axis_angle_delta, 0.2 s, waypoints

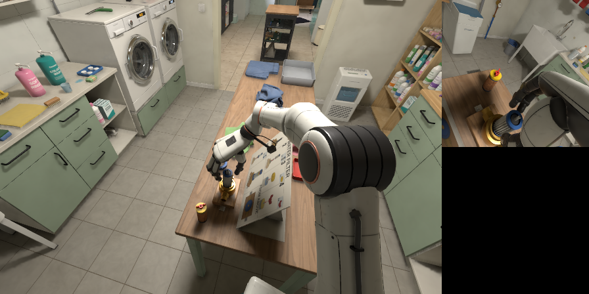R 474 412 147, 0 -1 -100, -68 74 -1, 56, tips 22 28 177, 34 105 178, 9 105 178, -14 58 91, -31 56 81. Camera 13 197 817, 62 33 -71, 47 -88 0

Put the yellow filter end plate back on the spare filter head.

position: -0.1 0.0 2.8; gripper: 5.6; thumb: 0.0 -0.1 0.0; index: 0.0 0.0 0.0; middle: 0.0 0.0 0.0; ring: 0.0 -0.1 0.2; little: 0.1 0.0 0.2
